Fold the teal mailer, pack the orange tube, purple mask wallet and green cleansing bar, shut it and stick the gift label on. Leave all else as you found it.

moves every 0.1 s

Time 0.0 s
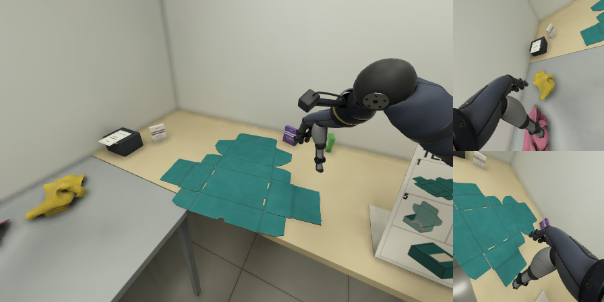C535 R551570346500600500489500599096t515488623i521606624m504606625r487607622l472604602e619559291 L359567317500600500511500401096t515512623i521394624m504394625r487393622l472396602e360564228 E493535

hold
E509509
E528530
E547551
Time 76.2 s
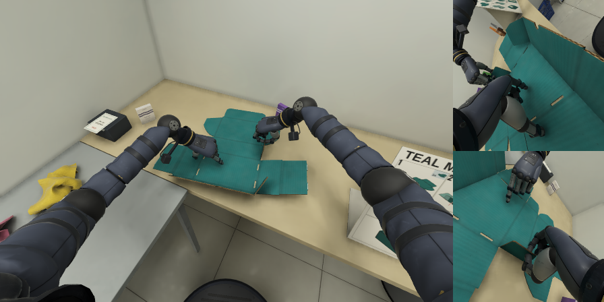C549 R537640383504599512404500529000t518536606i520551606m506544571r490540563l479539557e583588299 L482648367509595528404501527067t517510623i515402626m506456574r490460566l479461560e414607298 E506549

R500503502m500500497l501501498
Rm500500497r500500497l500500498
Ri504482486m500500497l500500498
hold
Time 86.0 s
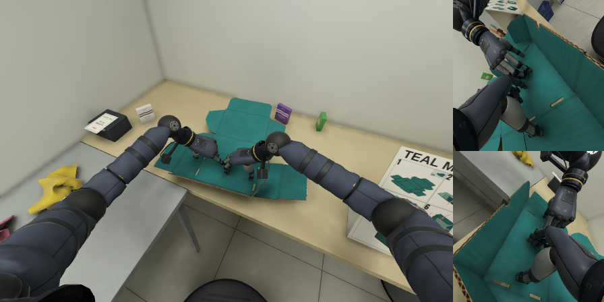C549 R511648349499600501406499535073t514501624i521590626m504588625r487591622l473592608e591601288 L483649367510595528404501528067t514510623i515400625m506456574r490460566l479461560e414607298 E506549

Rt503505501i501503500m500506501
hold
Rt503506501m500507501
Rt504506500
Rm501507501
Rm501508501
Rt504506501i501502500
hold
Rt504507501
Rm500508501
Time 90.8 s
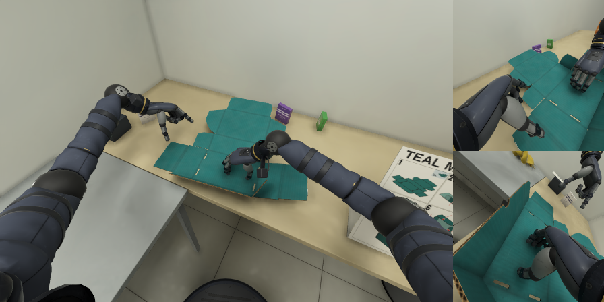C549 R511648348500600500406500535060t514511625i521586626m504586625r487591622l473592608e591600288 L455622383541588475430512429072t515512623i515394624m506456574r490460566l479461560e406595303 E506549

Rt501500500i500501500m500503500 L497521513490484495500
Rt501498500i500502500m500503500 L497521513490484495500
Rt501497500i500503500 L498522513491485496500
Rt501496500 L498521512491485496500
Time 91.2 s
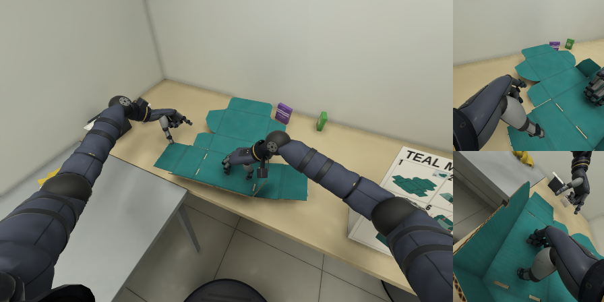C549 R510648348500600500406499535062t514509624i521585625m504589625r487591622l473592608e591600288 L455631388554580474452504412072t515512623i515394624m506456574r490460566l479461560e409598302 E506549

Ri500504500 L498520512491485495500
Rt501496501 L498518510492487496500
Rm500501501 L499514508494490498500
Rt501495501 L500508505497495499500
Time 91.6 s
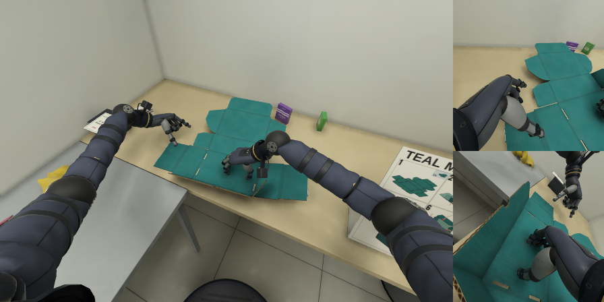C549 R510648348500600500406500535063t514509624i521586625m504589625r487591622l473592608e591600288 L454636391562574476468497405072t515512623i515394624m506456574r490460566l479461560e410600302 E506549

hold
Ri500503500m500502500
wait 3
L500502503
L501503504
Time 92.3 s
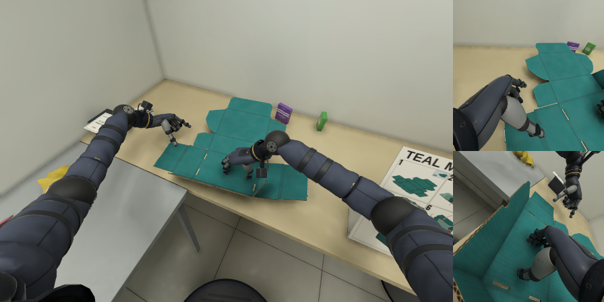C549 R510648348500600500406500535065t514509624i521589625m504589625r487591622l473592608e591600288 L454637391563574476468497405072t515512623i515394624m506456574r490460566l479461560e411600302 E506549

hold
hold
hold
hold
L503511502
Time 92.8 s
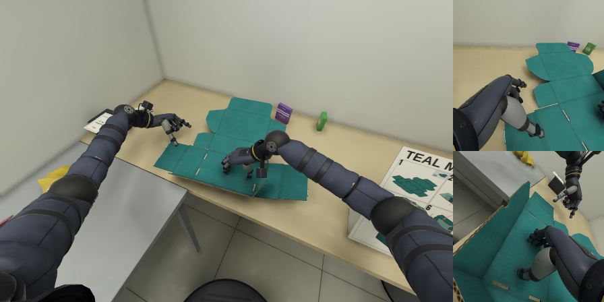C549 R510648348500600500406500535065t514509624i521589625m504589625r487591622l473592608e591600288 L454637392563574476468497405072t515512623i515394624m506456574r490460566l479461560e411600302 E506549

L506521502
L509527502499499500500
L511526502
L517518498
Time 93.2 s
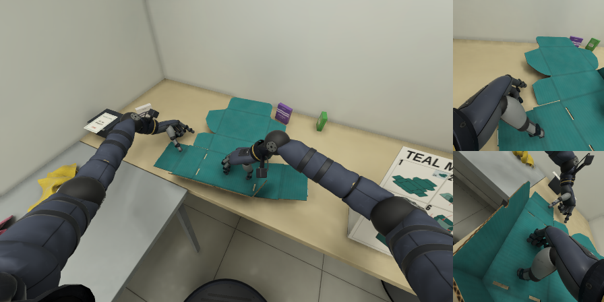C549 R510648348500600500406500535065t514509624i521589625m504589625r487591622l473592608e591600288 L458646391563574476469496405072t515512623i515394624m506456574r490460566l479461560e416602303 E506549

L522507495
L518497492
L510489491
L505482486e480503486
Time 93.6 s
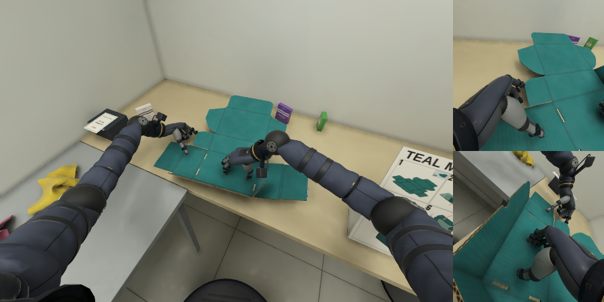C549 R510648348500600500406500535065t514508624i521589625m504589625r487591622l473592608e591600288 L464646389563574477469496405072t515512623i514393623m506456574r490460566l479461560e414606298 E506549

L506476480
L512476478i503503501
L519480480i502504502
L528486487i502503501
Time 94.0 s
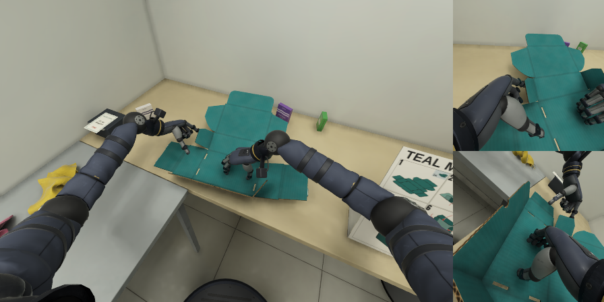C549 R510648349500600500406500535066t514508624i521589625m504589625r487591622l473592608e591600288 L467636380563574477470497405072t515512623i515394623m506456574r490460566l479461560e406607292 E506549

L534493493i501502501
L536502496
L535509498
L528514499
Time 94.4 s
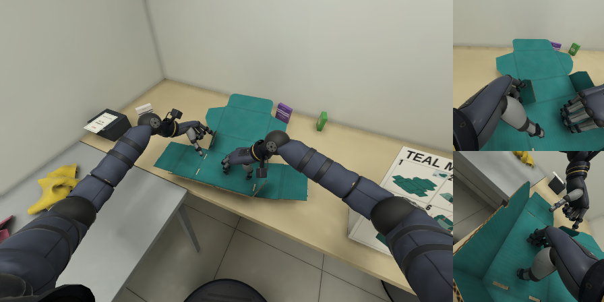C549 R510648348500600500406500535066t514508624i521589625m504589625r487591622l473592608e591600288 L483634376563574477469496405071t515512623i516396624m506456574r490460566l479461560e411609293 E506549

L518514501
L502505502
L488494503i501500500
L478488505i500499499
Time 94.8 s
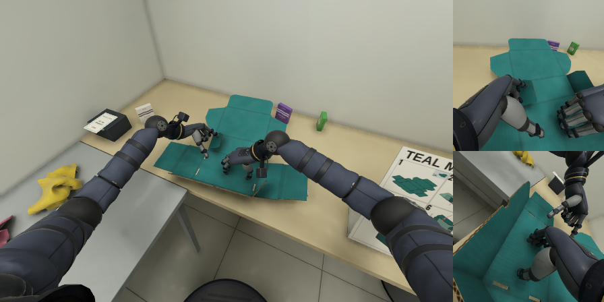C549 R510648348500600500406500535066t514509624i521589625m504589625r487591622l473592608e590600288 L484635376563574477469496405071t515512623i516396624m506456574r490460566l479461560e412610293 E506549

L476490509499499501500
L481503518497496501500i499499499
L487518527495495500500i499499500
L493530527495497497500
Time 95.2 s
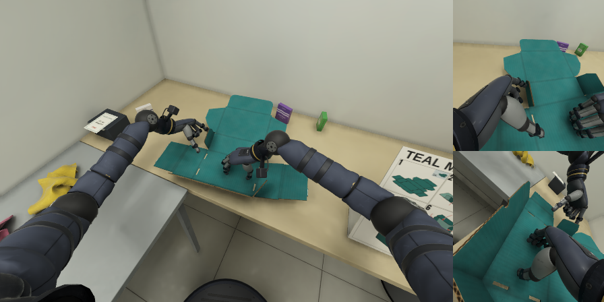C549 R510648349500600500406500535066t514509624i520589625m504589625r487591622l473592608e591600288 L476636382564574477473493404072t515512623i516394623m506456574r490460566l479461560e412607296 E506549

L496534522496500493500
L500530512498503492500
L505521505500503492500
L514512498501502495500
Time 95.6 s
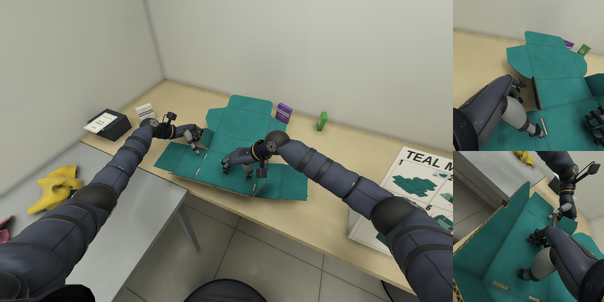C549 R510648348500600500406500535066t514508624i521589625m504589625r487591622l473592608e591600288 L476647387571565472470493405072t515512623i515394624m506456574r490460566l479461560e421607301 E506549

L520505494502500498500
L518500489506499499500
L511497484510498499500
L508495478513496500500
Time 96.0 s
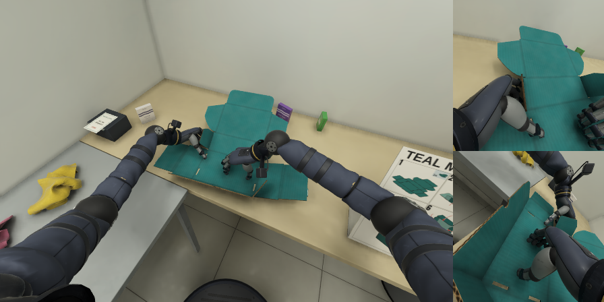C549 R510648348500600500406500535066t514508624i521589625m504589625r487591622l473592608e591600288 L482647383573565479471502404073t515512623i514392623m506456574r490460566l479461560e420613294 E506549

L508494475514493501500i502503501
L507497475513494503500e479514464
L506499477510496504500i504508504
L506502485i505510505
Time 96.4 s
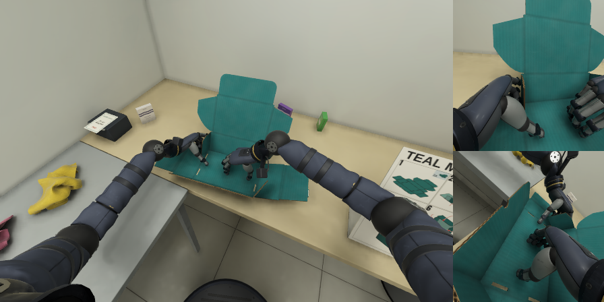C549 R510648348500600500406500535066t514507624i521587625m504589625r487591622l473592608e591600288 L483645375572569498480518404075t515512623i512387620m506456574r490460566l479461560e411619279 E506549

L506504493501501501500i505513506
L506509496502502500500i506516506
L505514495504502500500i505516506
L505517494504502499500i505516506
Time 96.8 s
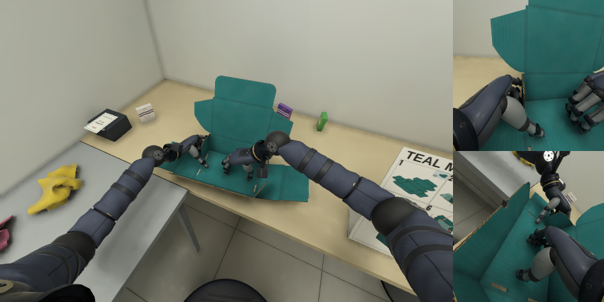C549 R511648348500600500406500535067t515506625i521586625m504589625r487591622l473592608e591600288 L482645374572569505483525405074t517512623i515391622m506456574r490460566l479461560e411621276 E506549

L505519494504503500500i504514505
L506519494t494500500i503514505
hold
Lt488502499
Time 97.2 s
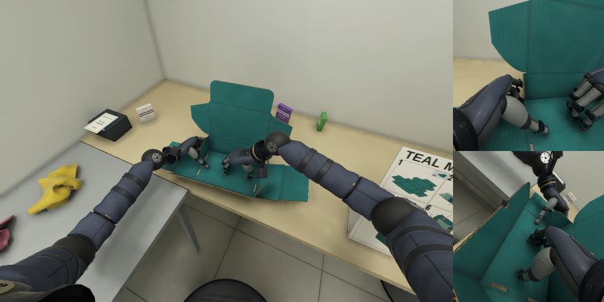C549 R511648349500600500406500535067t515506625i520587625m504590625r487591622l473592608e591600288 L482646374574567507483528406070t526511623i516395624m506456574r490460566l479461560e411621275 E506549

Lt487502499
Lt485503499
Lt480502498
Lt478502497i501508502
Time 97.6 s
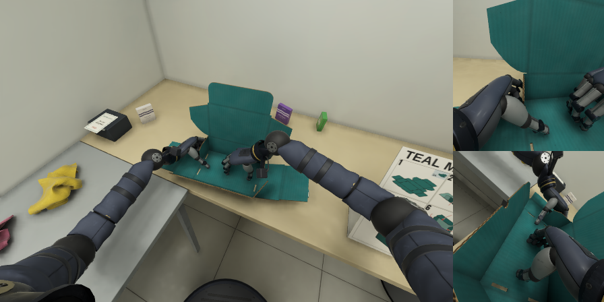C549 R511648349500600500406500535067t515506625i520587625m504590625r487591622l473592608e591600288 L482646374574567506483528406069t526511624i516397625m506456574r490460566l479461560e411621275 E506549

L507515496t480503497
L506515496501502502500t476503496i501507502m500501501
Lt475504496i502505501
Lt474504496i502504501
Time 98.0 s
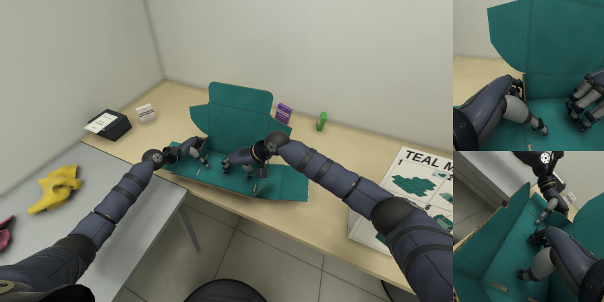C549 R510648349500600500406500535067t515506625i520587625m504590625r487591622l473592608e591600288 L482646374574567506484527405068t524511624i515398625m506457575r490460566l479461560e411621276 E506549

Lt473504495
Lt474504495
Lt477505495i502504501
Li503505502
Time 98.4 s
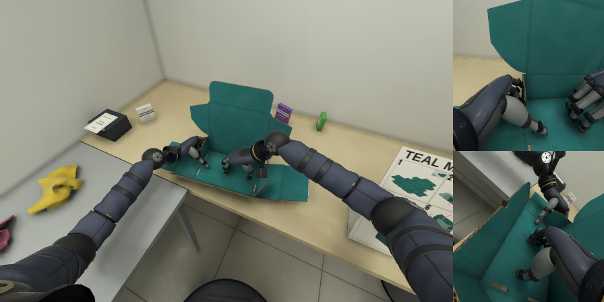C549 R510648349500600500406500535067t515507625i520587625m504590625r487591622l473592608e591600288 L482646374574567505483526405069t522511623i515398625m506457575r490460566l479461560e411621276 E506549

Lt476505495i503506502m500500499
Lt475505495i503507502
Li503509502
Lt476506495
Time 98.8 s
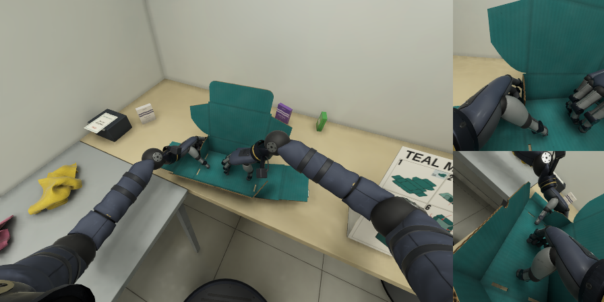C549 R510648349500600500406500535067t515506625i520587625m504590625r487591622l473592608e591600288 L482646374574567505483526405068t523512623i515400625m506457574r490460566l479461560e411621276 E506549

Lt477506495i502508502
Lt479507495
Lt478507494i502508502
hold
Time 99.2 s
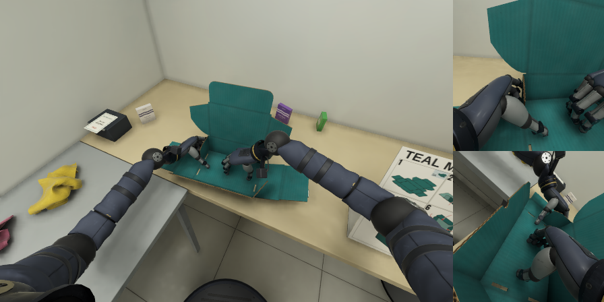C549 R510648349500600500406500535067t515506625i520587625m504590625r487591622l473592608e591600288 L482646374574567506483526405068t523512623i516401625m506457574r490460566l479461560e411621276 E506549

Lt476506494i502507502
Lt474506494i502507502
Lt478506495m500499501
Lt479506495
Lt480506495
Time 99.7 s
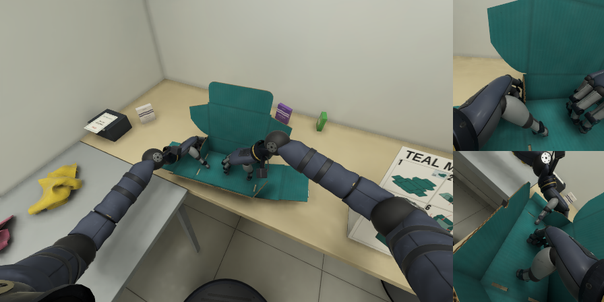C549 R510648349500600500406500535067t515506625i520587625m504590625r487591622l473592608e591600288 L482646374574567506484527405069t523513623i515401625m506456575r490460566l479461560e411621276 E506549

R504516499 Lt481506496
R504508499t500496500i501504500m500501501l500502499 Lt482506496
R505496499t500494500i501506500m500503501r500502500l499503499 Lt483506496
R504479500t500493500i501506500m500503501r500503499l499504498 Lt484506496
R503461501500501501500t500499500i500500499m500499500r500500499l499501500 Lt482504496
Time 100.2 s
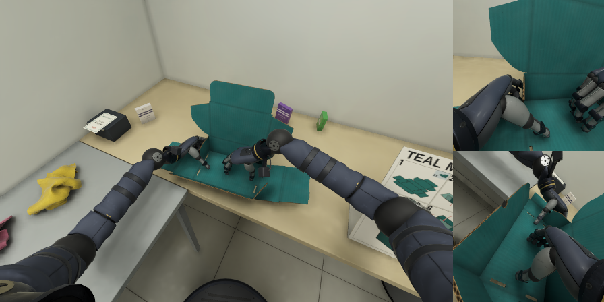C549 R511644347500600499406500535076t515502625i521593626m504593626r487593622l472593608e592599287 L482646373574567505483526405071t526515622i517403626m506456575r490460566l479461560e410621275 E506549

R502455501i500498500 Lt484503497
R502457501500501500500t500495500i500504500m500504500r500505500l500505498 Lt485502498i500505501
R509462498499505500500t500491500i500510501m500509500r500508500l500508496 L502514495t486501498m500501499
R518468493498511500500r500508500l500508496 Li499504501
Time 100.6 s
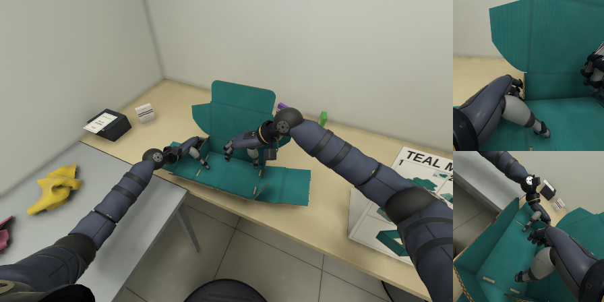C549 R513625347499600499408500538085t515497625i521597626m504596626r487597621l472596606e596592290 L483647373574567505482526405071t527516621i517404626m506456575r490460566l479461560e411621275 E506549

R526479490498515501500r500505500 Lt485500499
R530490487497517501500e529494480 Lt484499499
R532495486496518501500e529495477 Lm500500501
R532495486497518501500e528495476 Lt484499499i500504500
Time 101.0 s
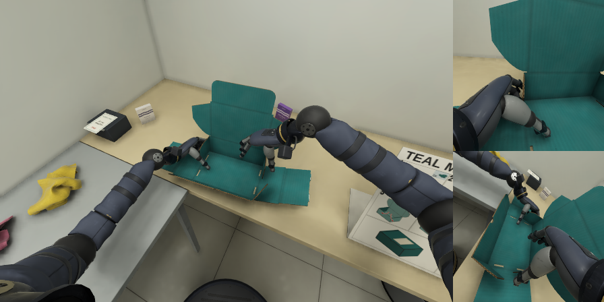C549 R526619341497600496420500560093t515493624i521600626m504601626r487602621l473598605e607589282 L482647373574568505482526405070t528515621i515402626m506457574r490460566l479461560e411621275 E506549

R531496487497518501500 Lt485498500
R531496487497518501500 Lt485497500i500503500
R531497486497518501500 Lt485497500
R531498485497518502500 Lt485497500i501504501
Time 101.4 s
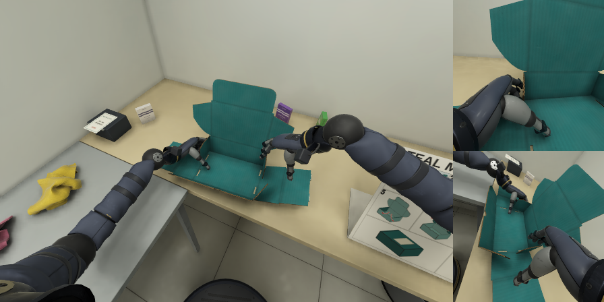C549 R539617335494600494439501579092t515493624i521600626m504601626r487602621l473599605e618587271 L482647372573568504481526405069t528514621i515403625m506457575r490460566l479461560e411621275 E506549

R529501485497518503500 Lt485496501
R528504484498518503500 Lt485495501i501505502
R526507483498518503500 Li501506502
R525509482499518504500 Lt485494501i501506502
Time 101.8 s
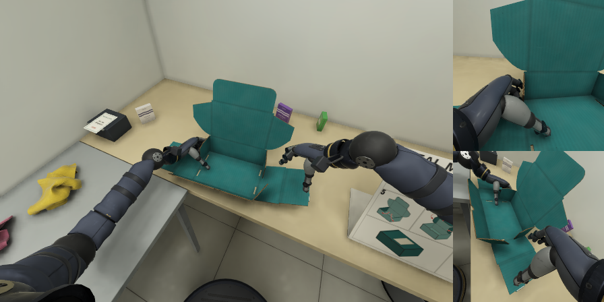C549 R551618327487599493463502593092t515493624i521600626m504601626r487602621l473599605e627584257 L482647373573568504481526405070t529514622i515402626m506457575r490460566l479461560e411621275 E506549

R524511481500518504500 Li501506501
R524512481499518504500
R523512481499518505500 Li501505501
R523513481500518505500
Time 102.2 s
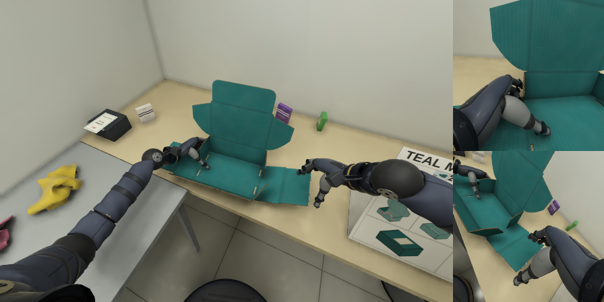C549 R561622319479598498490500599092t515493624i521600626m504601626r487602621l473599605e634577241 L482647372573568504481526405068t529513622i515403626m506457575r490460566l479461560e410621275 E506549

R522515482501518505500
R521519483503517505500
R516524486507516505500 Lt488495501
R511528488511513505500
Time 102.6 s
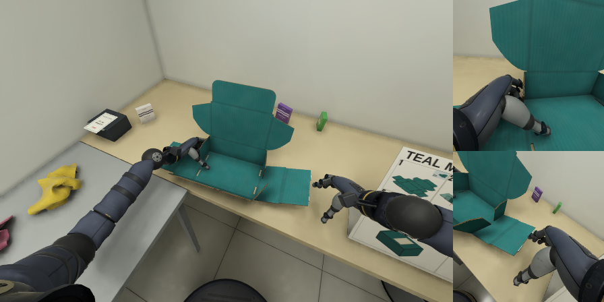C549 R569628312474596507512496599092t515493624i521600626m504601626r487602621l472599605e637568229 L482647372573568504481526405069t529513622i515402626m506457575r490460566l479461560e410621275 E506549

R506526491511509504500
R503520494508506502500 Lt487496501
R501511499504504501500 Lt488496501
hold
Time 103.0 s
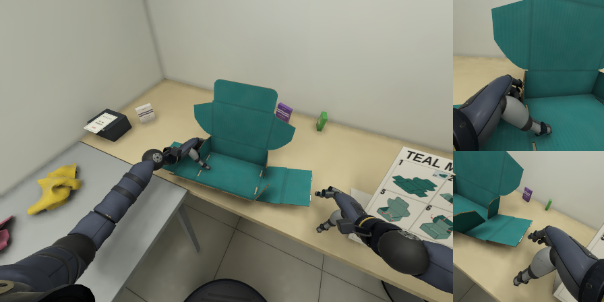C549 R570638308471593524525483595092t515493624i521600626m504601626r487602621l472600605e636569225 L482647372573568504481526405067t531512622i516402626m506457575r490460566l479461560e410621275 E506549

R501501502 Lt488497501
Lt486496501
Lt484496501i500505501
Lt483495502
R501500500 Lt481494502
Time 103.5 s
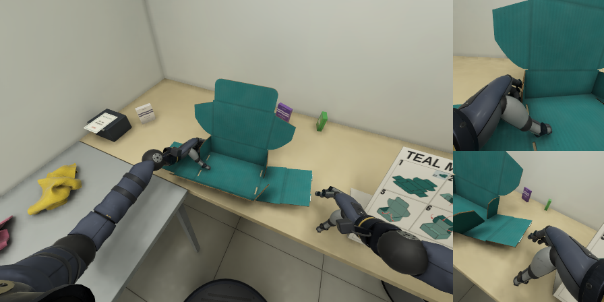C549 R571638309471593524526483595092t515493624i521600626m504601626r487602621l472600605e636569225 L482648372573568504481526405067t532512621i515402626m506457575r490460566l479461560e411621275 E506549

R501499500
R501499500 Lt480494502
Lt479494502
Lt478494501
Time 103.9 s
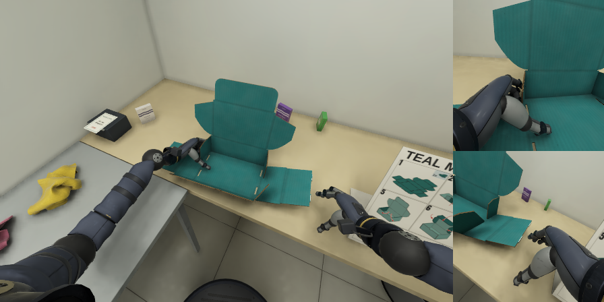C549 R571637308471593524526483595092t515493624i521600626m504601626r487602621l472600605e637568225 L482647372574568504481526405067t531512622i515402626m506457575r490460566l479461560e411621275 E506549

Lt477494501i501504501
Lt476494500
Lt476494500i502504501
Lt475494500
Lt473493500
Lt473494500
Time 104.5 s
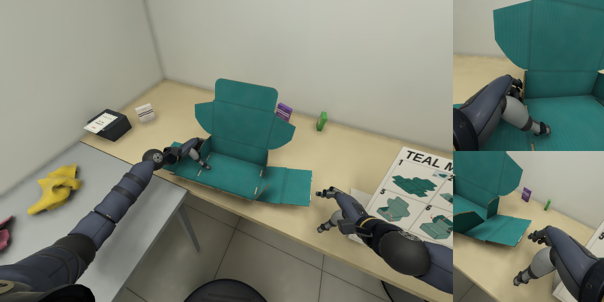C549 R571637308471593524526483595092t515493624i521600626m504601626r487602621l472600605e637568225 L482647372574567504482525405067t529512622i515402626m506457575r490460566l479461560e410621275 E506549

hold
Lt473493500
Lt472493499i502505501
hold
Li503505501
hold
Li503506502
hold
Lt472493499
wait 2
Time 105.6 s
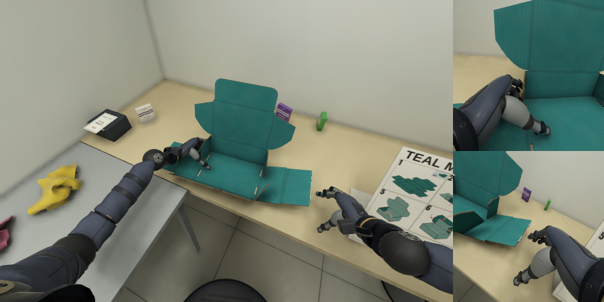C549 R571637308471593524526483595092t515493624i521600626m504601626r487602621l472600605e636568225 L483647372574567504483525405068t528513622i515403626m506457575r490460566l479461560e410621275 E506549

Lt475493500
Lt474493499i502505501
Lt477494500
Lt475494500
Lt479494500
L502511498505502502500t477494500
L502510497508503501500t479495500
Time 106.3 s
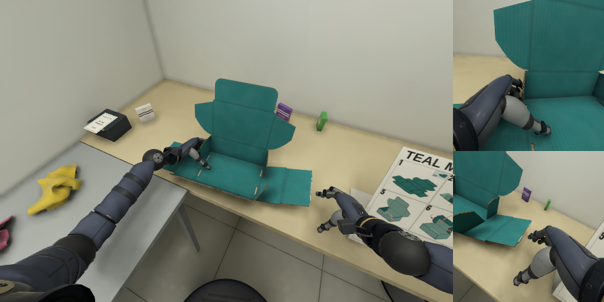C549 R571637308471593524526483595092t515493624i521600626m504601626r487602621l472600605e637568225 L482647372574567504482525405067t529512622i516403626m506457575r490460566l479461560e411621275 E506549

L503508497510504499500t479494500
L504508497511504499500t480495500
L505507498511504499500t479495501
L505506498512504499500t479496501
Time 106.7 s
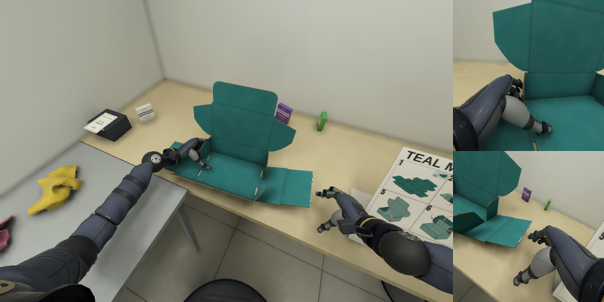C549 R571637308471593524526483595092t515493624i521600626m504601626r487602621l472600605e637568225 L483647372576565506479534408066t533511622i515403626m506457575r490460566l479461560e412622274 E506549

L504506498511503499500i503504501
L503507498t478495501
L503507499506501500500t478496501
hold
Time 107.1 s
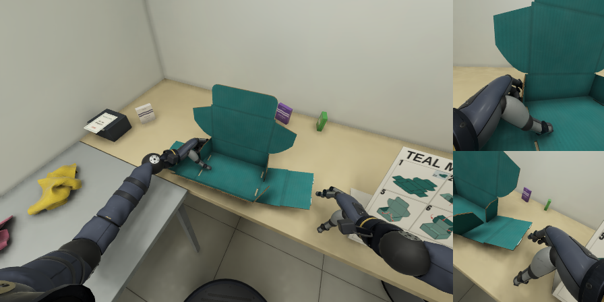C549 R571637308471593524526483595092t515493624i521600626m504601626r487602621l472600605e637568225 L483646372578562508477539411066t535511621i515404626m506457575r490460566l479461560e414624273 E506549

Lt477496501
hold
Lt476496502
Lt473495502
Lt475496502
